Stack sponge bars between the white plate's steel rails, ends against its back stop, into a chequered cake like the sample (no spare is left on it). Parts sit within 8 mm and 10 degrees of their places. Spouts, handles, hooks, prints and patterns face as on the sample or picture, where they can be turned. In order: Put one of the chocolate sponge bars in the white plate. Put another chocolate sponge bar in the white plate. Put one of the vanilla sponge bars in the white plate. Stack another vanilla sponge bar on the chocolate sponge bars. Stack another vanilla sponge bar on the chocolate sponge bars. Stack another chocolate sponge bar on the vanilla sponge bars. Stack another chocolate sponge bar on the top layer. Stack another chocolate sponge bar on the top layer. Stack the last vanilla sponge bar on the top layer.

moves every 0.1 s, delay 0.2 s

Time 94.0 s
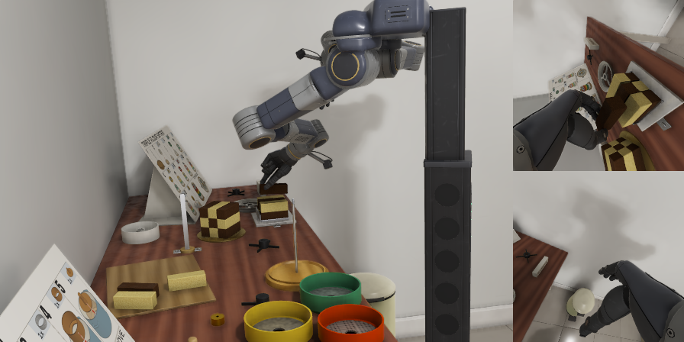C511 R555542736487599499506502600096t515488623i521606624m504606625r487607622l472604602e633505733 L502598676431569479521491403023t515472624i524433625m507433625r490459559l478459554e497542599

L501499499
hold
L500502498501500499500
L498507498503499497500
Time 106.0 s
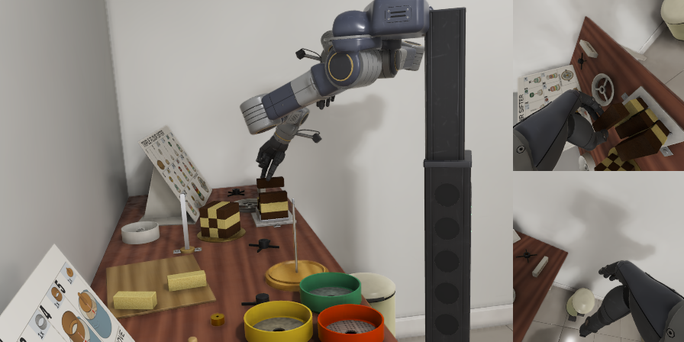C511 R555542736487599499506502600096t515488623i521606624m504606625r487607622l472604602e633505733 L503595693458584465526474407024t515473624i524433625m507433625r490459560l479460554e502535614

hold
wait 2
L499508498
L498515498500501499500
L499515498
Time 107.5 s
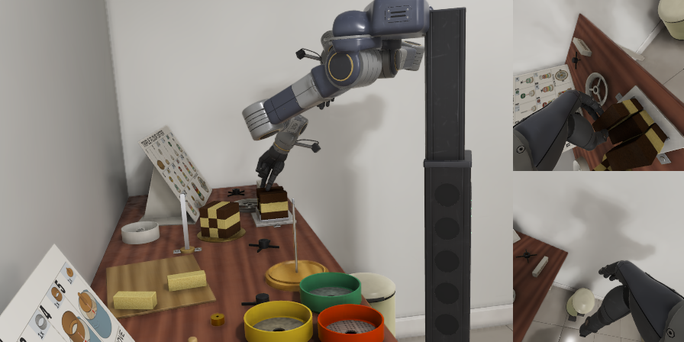C511 R555542736487599499506502600096t515488623i521606624m504606625r487607622l472604602e633505733 L502604692458584465525474407025t515473624i524433625m507433625r490459560l479460554e503539613

L501498498t500503500i500497500m500497500
L500492498t500504500i500495500m500496500
L499484498t500506500i500494500m500494500r500500501l500500501
L497477493500500501500r500500502l500500502e491488497
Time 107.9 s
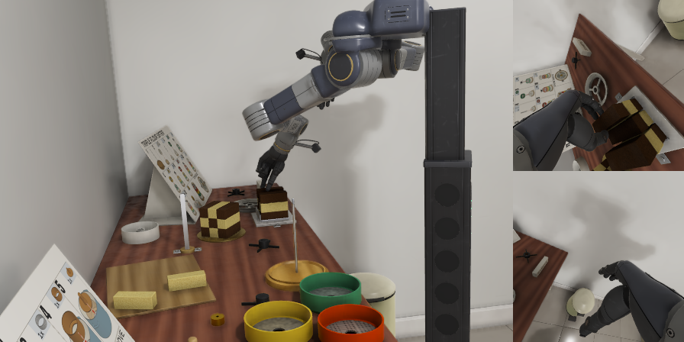C511 R555542736487599499506502600096t515488623i521606624m504606625r487607622l472604602e633505733 L503602692458584465525474407031t514476624i524430625m507430625r490459560l479460554e503539613

L494474486500501502500r500500503
L487476472500501504500i500499500r500500503l500500502
L481480459500501505500t501504500i500497500m500497500
L479486453501502505500r500500502l500500502e477497457
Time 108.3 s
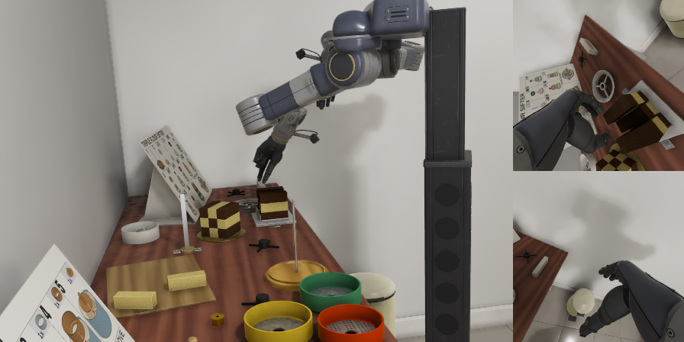C511 R555543736487599499506502600096t515488623i521606624m504606625r487607622l472604602e633505733 L499592686455583466525475406040t514480624i524426625m507426625r490459563l478460557e497535607

L479492451501503505500e480497453
L480496450501503505500t500501500e485498450
L481498450501503505500r500501501l501501501e489498448
L481500450501503504500e493497446
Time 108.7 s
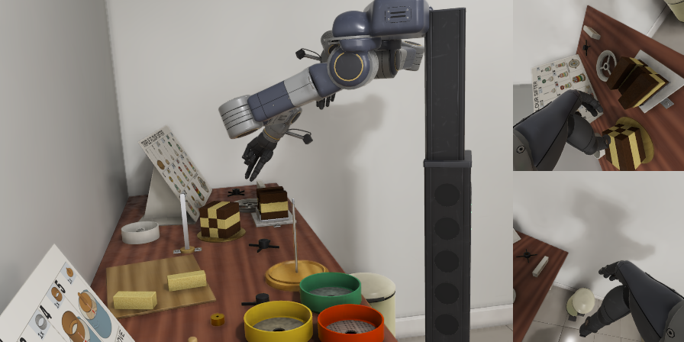C511 R555542736487599499506502600096t515488623i521606624m504606625r487607622l472604602e633505733 L489588665447579470522479405046t515484624i524423625m507423625r490459565l478460558e488534585

L480502450501503504500e498496444
L479503450501503504500e503494442
L480504450501503504500e508492441
L480505450501503504500e512488440
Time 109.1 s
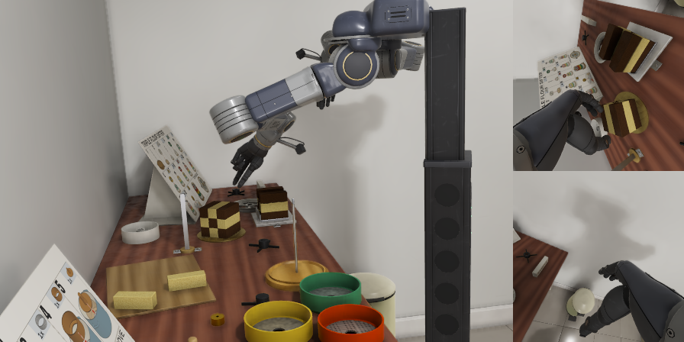C511 R555542736487599499506502600096t515488623i521606624m504606625r487607622l472604602e633505733 L480589643441576474519482403046t515484624i524423625m507423625r490460566l479461559e487532559

L480505449502503503500e519485440
L481506449502503503500e524483441
L481507450502503503500
L480508450502504502500
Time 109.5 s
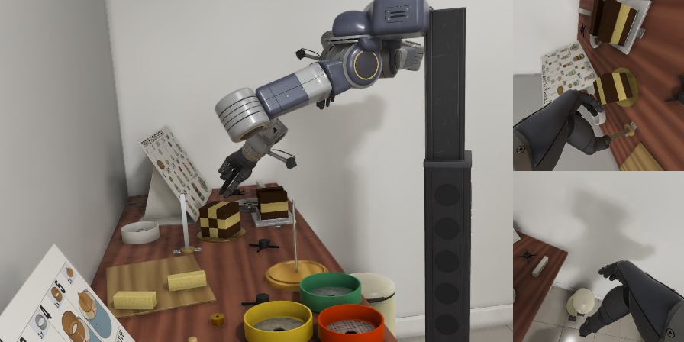C511 R555542736487599499506502600096t515488623i521606624m504606625r487607622l472604602e633505733 L471591621435574480515486402046t515484624i524423625m507423625r490460566l479461559e495526532

L480508450502504502500
L481508450502504502500
L481508450502504502500
L481509451503504502500
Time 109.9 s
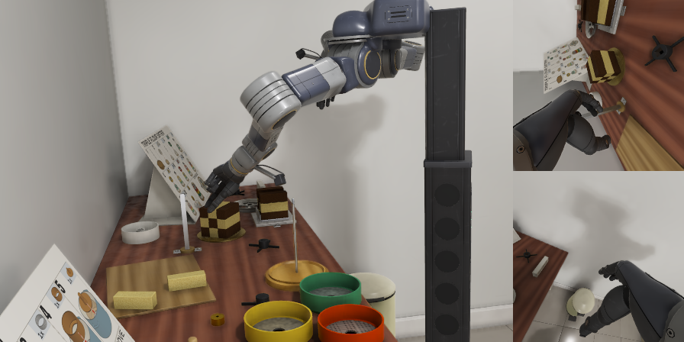C511 R555542736487599499506502600096t515488623i521606624m504606625r487607622l472604602e633505733 L463594602432572485510489401046t515484624i524423625m507423625r490460566l479461559e507520516

L482510451503504502500
L482510450502505501500
L482510451502505501500
L482510451503505501500
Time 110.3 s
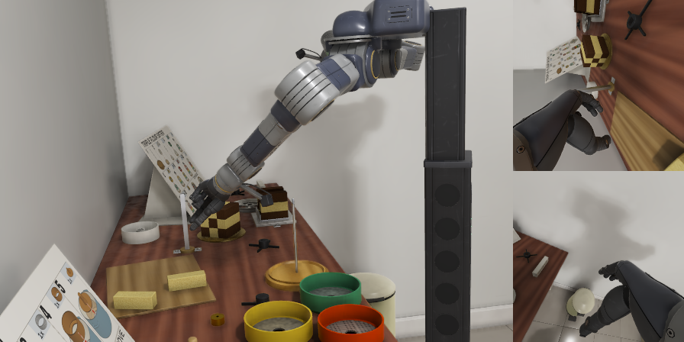C511 R555542736487599499506502600096t515488623i521606624m504606625r487607622l472604602e633505733 L455598580429570492504492400046t515484624i524423625m507423625r490460566l479461559e523516504

L482511452503505500500
L482511451502505500500
L483511451502505500500
L484511452502505500500
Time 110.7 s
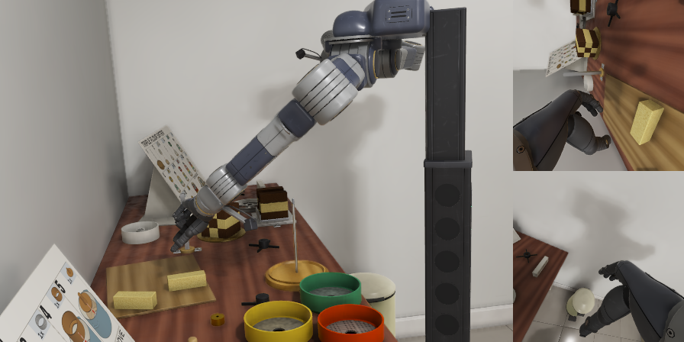C511 R555542736487599499506502600096t515488623i521606624m504606625r487607622l472604602e633505733 L447603558429570500496496400046t515484624i524423625m507423625r490460566l479461559e531516501

L485511453502505500500
L488510459502504500500
L492508467501504500500
L496505477
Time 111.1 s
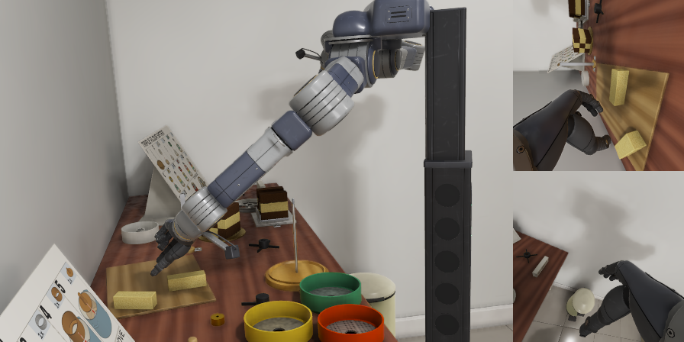C511 R555542736487599499506502600096t515488623i521606624m504606625r487607622l472604602e633505733 L440609537429570508488499401046t515484624i524423625m507423625r490460566l479461559e530521502

L498503485500501501500
L500502493
hold
L501499500
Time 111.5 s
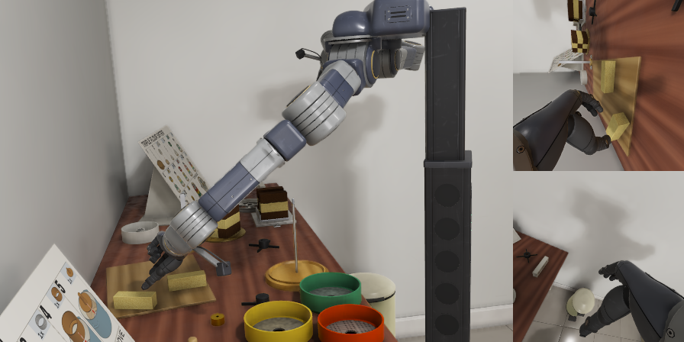C511 R555542736487599499506501600096t515488623i521606624m504606625r487607622l472604602e633505733 L438611528429569511485500401046t515484624i524423625m507423625r490460566l479461559e526526505

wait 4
L501499501
hold
hold
hold
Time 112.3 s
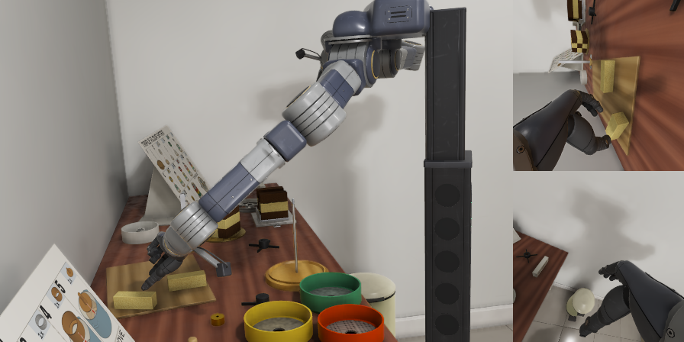C511 R555542736487599499506501600096t515488623i521606624m504606625r487607622l472604602e633505733 L438611528429569511485500401046t515484624i524423625m507423625r490460566l479461559e526526505

L497503501
L494507501
L495512502
L496516501t500496500i500504500m500504500
L499516500t500495500i500505500m500505500
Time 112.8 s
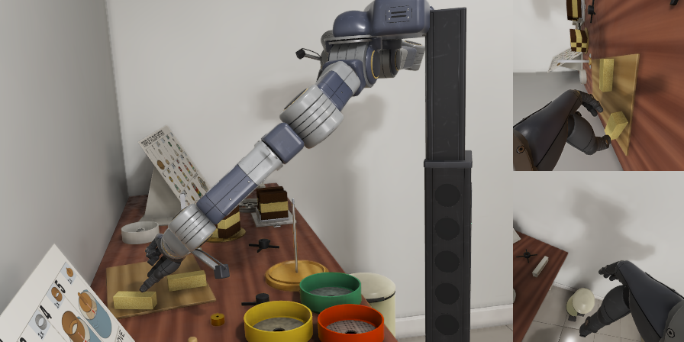C511 R555542736487599499506501600096t515488623i521606624m504606625r487607622l472604602e633505733 L436613528429569511485500401046t515484624i524423625m507423625r490460566l479461559e524529507

L501513500t500495500i500505500m500505500
L501509500499500500500t500496500i500505500m500505500
L501505500t500496500i500505500m500505500
Lt500496500i500505500m500505500
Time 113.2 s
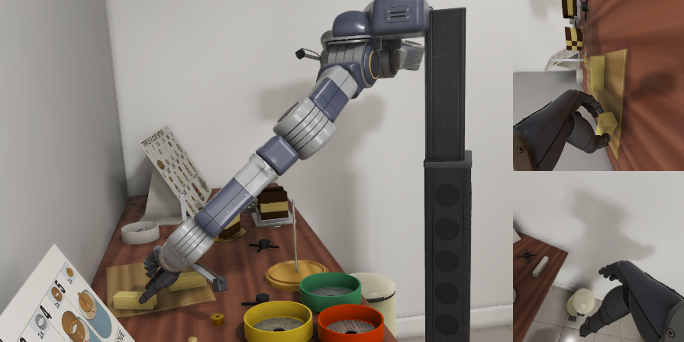C511 R554542736487599499506501600096t515488623i521606624m504606625r487607622l472604602e633505733 L435620528429569511485500401037t515480624i524427625m507427625r490460566l479461559e522534510

Lt500496500i500505500m500505500
Lt500496500i500505500m500505500
Lt500499500i500501500m500501500
Lt500494499i499502499m500502499r500500499l500500499
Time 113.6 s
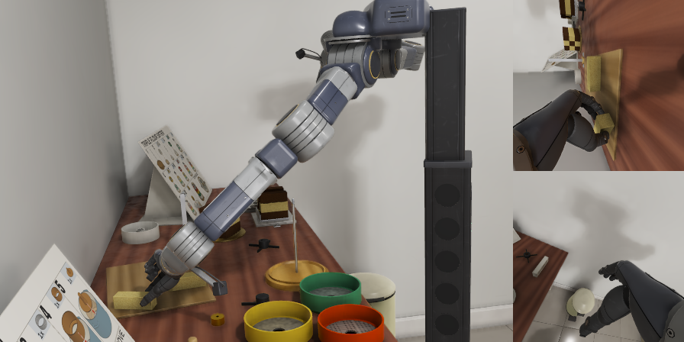C511 R555542736487599499506501600096t515488623i521606624m504606625r487607622l472604602e633505733 L435621529429570511485500401028t515476625i524433626m507433626r490460566l479461559e521535511

Lt500493498r500500497l500500497
L501498501t500492498i499504499m500504498
L501492503r500500497
L502486506500499500500t500494499r500500497l500499498
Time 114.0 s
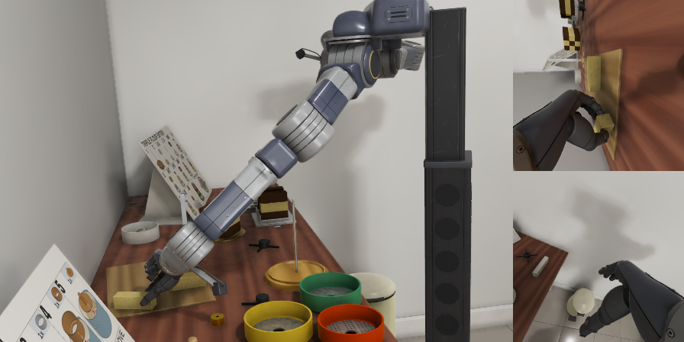C511 R555542736487599499506501600096t515488623i521606624m504606625r487607622l472604602e633505733 L435621529429570511485500401025t515474624i523434625m507434625r490460564l479461557e521535511

L504480515500497499500
L508475526500495499500r500499498l500499498
L513473535500494499500
L517473541500493499500
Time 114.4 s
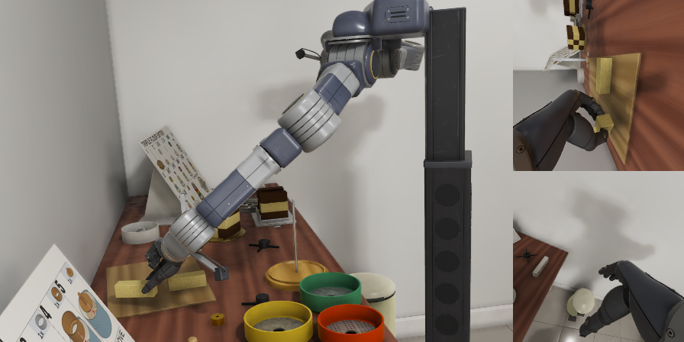C511 R555542736487599499506501600096t515488623i521606624m504606625r487607622l472604602e633505733 L437613535429570507489499401023t515473624i523435625m507435625r490460561l478460555e526526505

L520475545501494499500r500499499
L521477546501494499500
L521478546500494499500
L521479546500495498500
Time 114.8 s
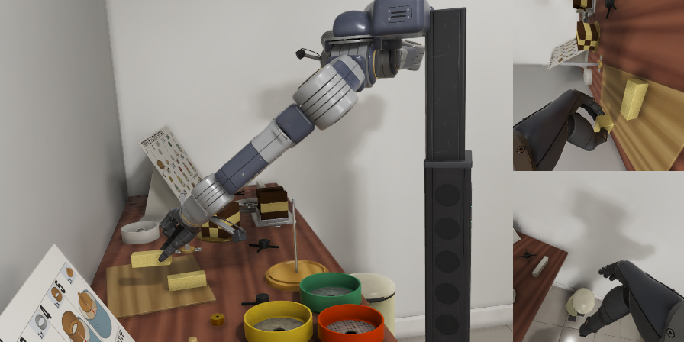C511 R555542736487599499506501600096t515488623i521606624m504606625r487607622l472604602e633505733 L444602554430572500500500400023t515473624i523436625m507435625r490459559l478459554e532516501

L522481546501495498500
L522482545501495499500
L522482545500496499500
L522482545500496499500
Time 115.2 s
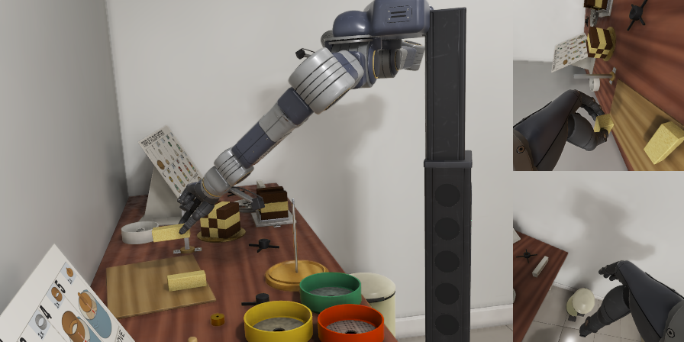C511 R555542736487599499506501600096t515488623i521606624m504606625r487607622l472604602e633505733 L452595572432574495507500400023t515473624i523436625m507435625r490458559l478459554e530511501

L523483545500496500500
L523485545500497500500
L522486545500497500500
L522486545500497500500
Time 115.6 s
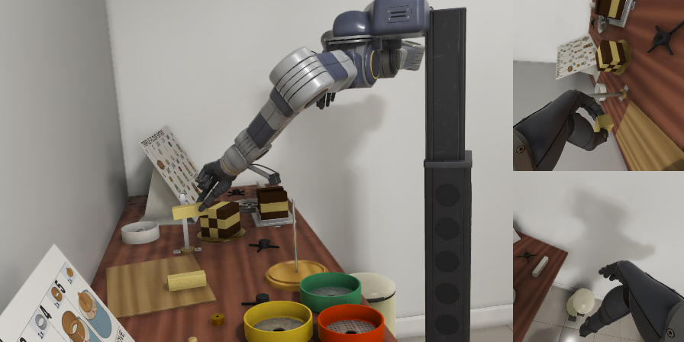C511 R555542736487599499506501600096t515488623i521606624m504606625r487607622l472604602e633505733 L462587592434574491513500401023t515473624i523436625m507435625r490458559l478459554e521510505

L523487545500497499500
L523488545
L524489546500498500500
L524489545
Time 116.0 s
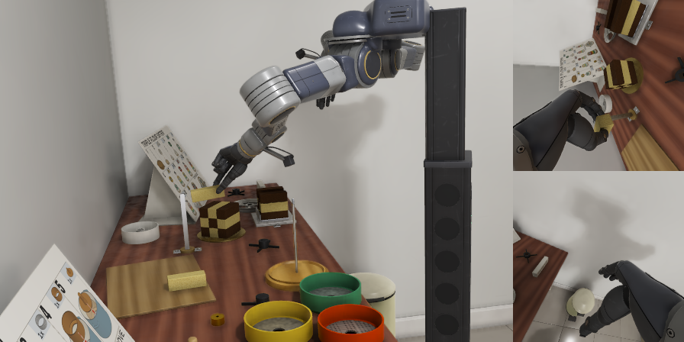C511 R555542736487599499506501600096t515488623i521606624m504606625r487607622l472604602e633505733 L473581615435575488517499402023t515473624i523436625m507435625r490458559l478459554e503520520

L524491545500499501500e472522557
L524492545e476518562
L524494546e483518564
L525495546500501501500e490516564
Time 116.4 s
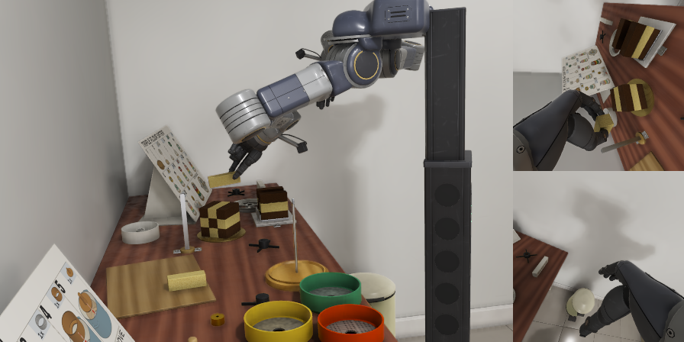C511 R555542736487599499506501600096t515488623i521606624m504606625r487607622l472604602e633505733 L483577636435575487519499402023t515473624i523436625m507435625r490458559l478459554e490530545

L526497545500501502500e495512563
L527499544500501502500e501510562
L528502544500502502500e506508558
L529504543501503502500e511506555
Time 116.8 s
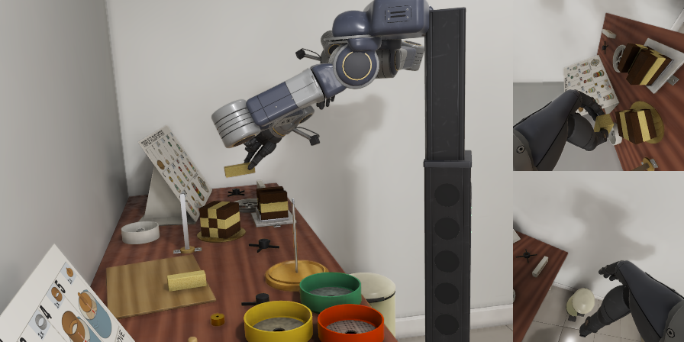C511 R555542736487599499506502600096t515488623i521606624m504606625r487607622l472604602e633505733 L494576656434574487519499402023t515473624i523436625m507435625r490458559l478459554e488536573

L530508541501503502500e515506551
L532512538500503502500e520507548
L533517534500502502500e523508543
L534521529501502502500e525509537
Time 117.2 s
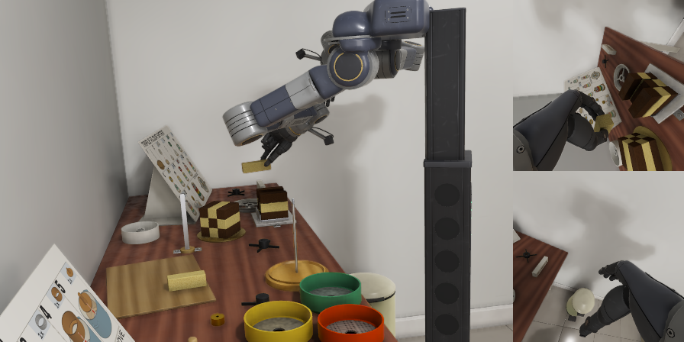C511 R555542736487599499506502600096t515488623i521606624m504606625r487607622l472604602e633505733 L507580676431572489515499401023t515473624i523436625m507435625r490458559l478459554e494539597

L531522520501502502500e523509528
L525519512
L517515505
L511509502
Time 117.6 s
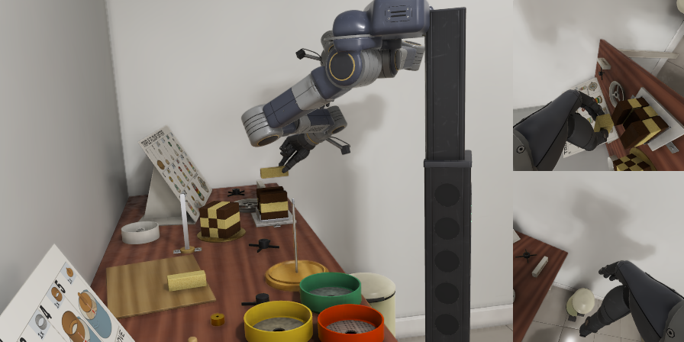C511 R555542736487599499506502600096t515488623i521606624m504606625r487607622l472604602e633504733 L520589686429570490514500401023t515473624i523436625m507435625r490458559l478459554e504543610

L506504500
hold
hold
hold
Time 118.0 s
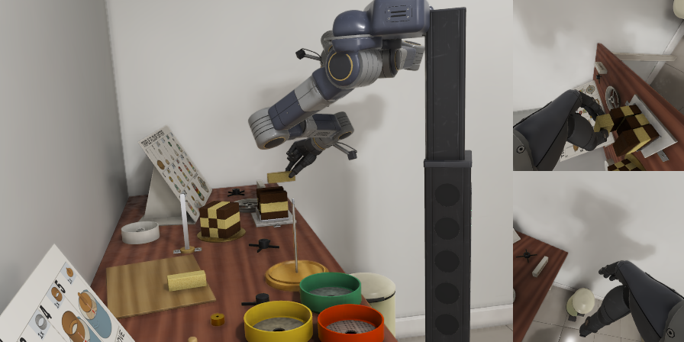C511 R555542736487599499506502600096t515488623i521606624m504606625r487607622l472604602e632504734 L523592687429570491513500401023t515473624i523436625m507435625r490458559l478459554e506545612

hold
L500499498
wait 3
L501507497500499501500
L501515496501499502500
L500517497
L500516499
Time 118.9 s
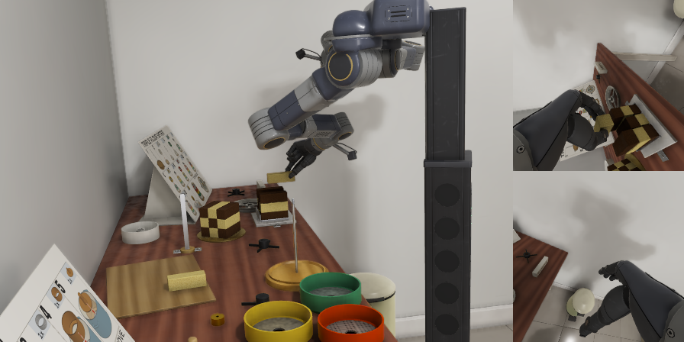C511 R555542736487599499506502600096t515488623i521606624m504606625r487607622l472604602e633505733 L523594686428569490514500401023t515473624i523436625m507435625r490458559l478459554e507546611

L501514499
L501513498
L500511499e502502501
L501509499e502501502
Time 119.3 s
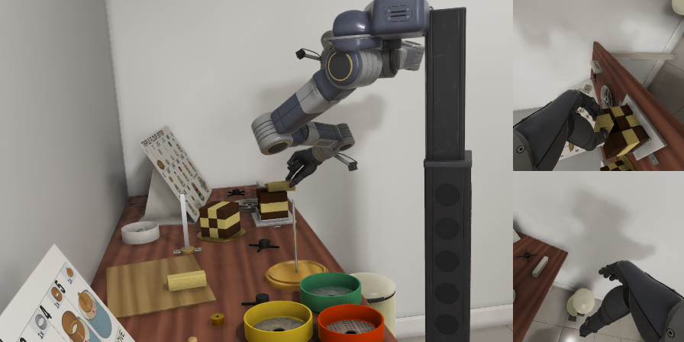C511 R555542736487599499506502600096t515488623i521606624m504606625r487607622l472604602e632504733 L523601686428569490514501401023t515473624i523436625m507435625r490458559l478459554e509549610

L501507499e502501501
L501505498
hold
hold
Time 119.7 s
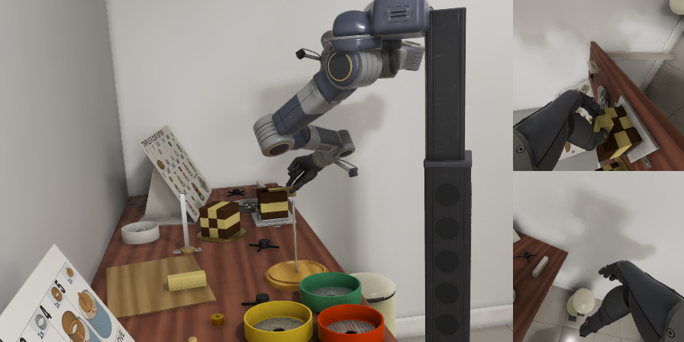C511 R555542736487599499506502600096t515488623i521606624m504606625r487607622l472604602e632504733 L523605686428569491514501401023t515473624i523436625m507435625r490458559l478459554e509549611

L500499499
hold
Lt500496499i500502500m499502500
L500500499t500499500i500501500m500501500
Lt500501500i500499500m500499500
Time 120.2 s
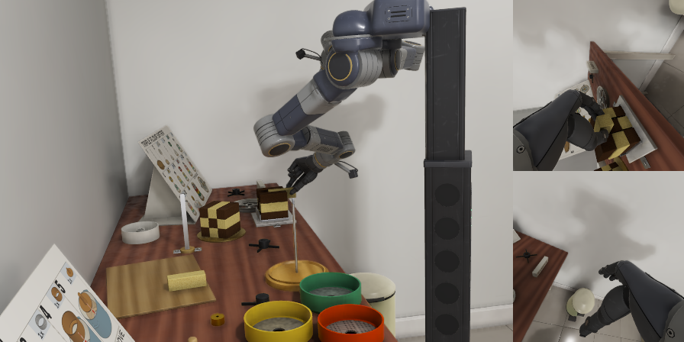C511 R555542736487599499506502600096t515488623i521606624m504606625r487607622l472604602e632505733 L523605686428569491514501401023t515473624i523436625m507435625r490458559l478459554e509550611

Lt500502500i500498500m501498500
L502500499t500503500i500496500m500496500
L510499500t500504500i500495500m500495500
L518498501t500506500i500492500m500493500r500500502l500501502
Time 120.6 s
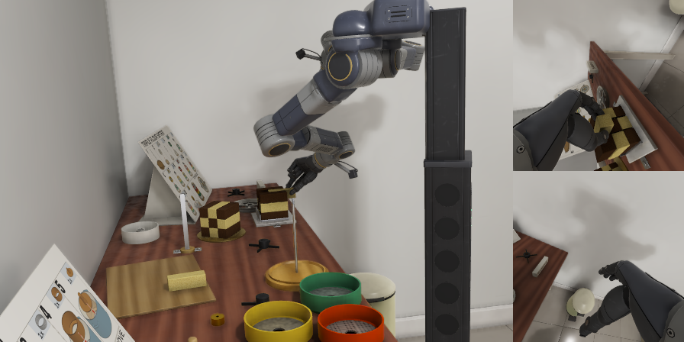C511 R555542736487599499506502600096t515488623i521606624m504606625r487607622l472604602e632505733 L523606686428569491514501401026t515475624i523434625m507434625r490458559l478459554e509550611

L522498501m500494500r500501505l500501504
L521499499
L515502491r500501503l501501503
L508505483r500500502l501500502
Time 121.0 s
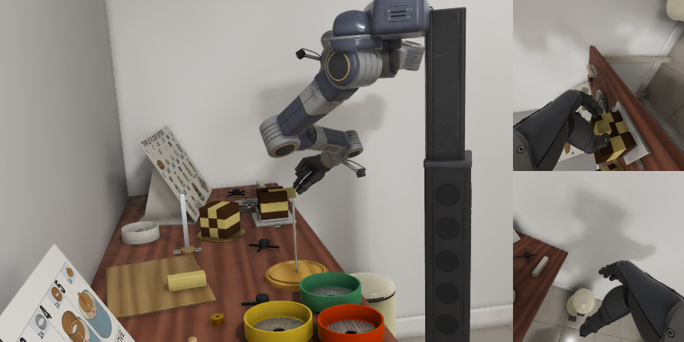C511 R555542736487599499506502600096t515488623i521606624m504606625r487607622l472604602e633505733 L531605687428569491514501401040t515481624i523426625m507426625r490459564l478460557e515551614

L501505482e496503493
L495503486l500500501e493500493
L488501491e491499492
L483500495r500500501e489498491
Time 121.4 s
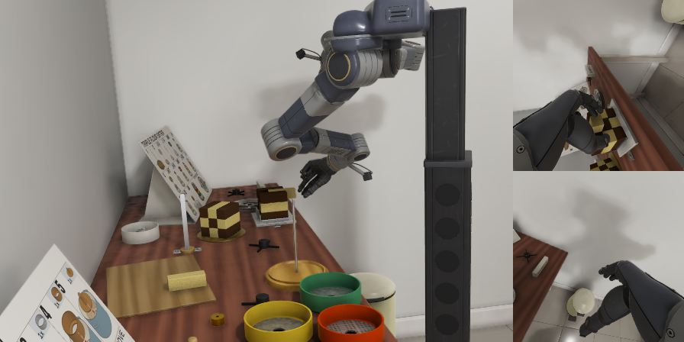C511 R555542736487599499506502600096t515488623i521606624m504606625r487607622l472604602e632504734 L533607681428569491514501401041t515481624i523425625m507425625r490459565l479461559e514553612

L482500497e489497491
L484500497
L488499497
L492499497
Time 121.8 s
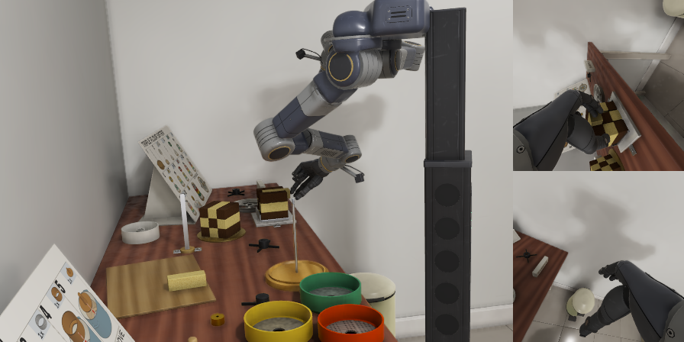C511 R555542736487599499506502600096t515488623i521606624m504606625r487607622l472604602e632505734 L525608679428569491514501401041t515481624i523425625m507425625r490459566l479461560e508552607

L496499498
hold
hold
L506499500
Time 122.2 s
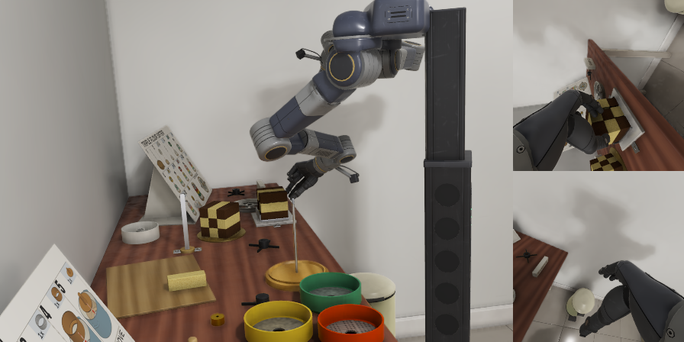C511 R555542736487599499506502600096t515488623i521606624m504606625r487607622l472604602e633505733 L522607679428569491514501401041t515481624i523425625m507425625r490459566l479461560e507551606

L511497500
L509488498
L505476495t500504500i500496500m499496500
L504467489t500513500i500487500m499487500e492490501
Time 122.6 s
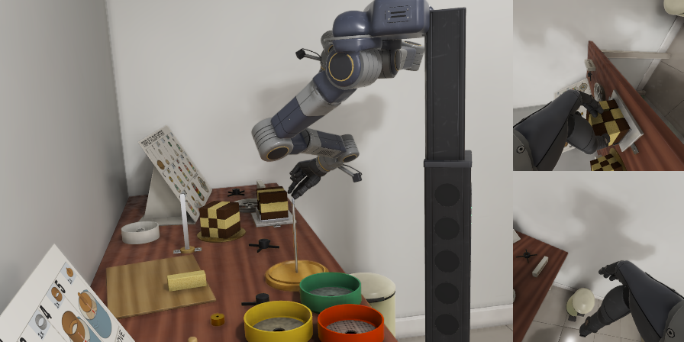C511 R555542736487599499506502600096t515488623i521606624m504606625r487607622l472604602e633505733 L525606679428569491514501401041t515481624i523425625m507425625r490459566l479461560e508552607

L505463485t500520500i500480500m500480500e491488501
L506467484t501521500i500475499m500475500e493491500
L506474486t500520499i500481499m500480500
L504482490
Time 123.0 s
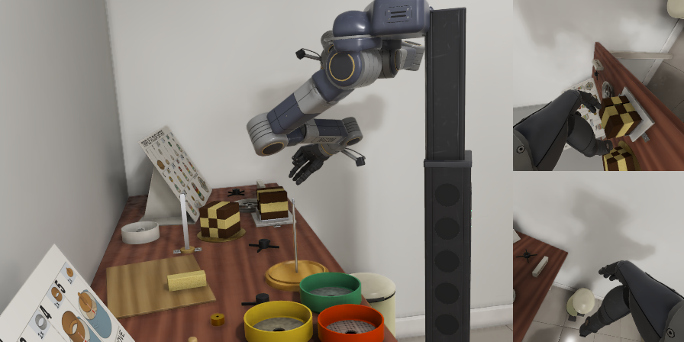C511 R555542736487599499506502600096t515488623i521606624m504606625r487607622l472604602e632505734 L527590674428569491514501401080t515500625i524404626m506405626r490459566l479461560e504547607

L503488493
hold
hold
L500500498
